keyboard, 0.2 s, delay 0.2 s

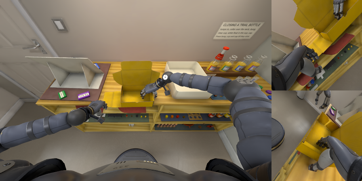R 104 602 413, 4 100 2, -100 4 -1, 82, tips 14 -2 124, 21 95 125, 3 96 125, -13 96 122, -28 96 107. L -217 580 284, 2 99 11, -23 11 -97, 28, tips 16 -27 123, 21 -69 125, 4 -71 125, -12 -74 122, -28 -76 109. Base. Head 0 52. Camera 1461, 0 78 62, 100 0 0

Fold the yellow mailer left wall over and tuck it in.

R> z6 middle 1 0 0 L> a7 f23 s5 i2 e2 l1 z9
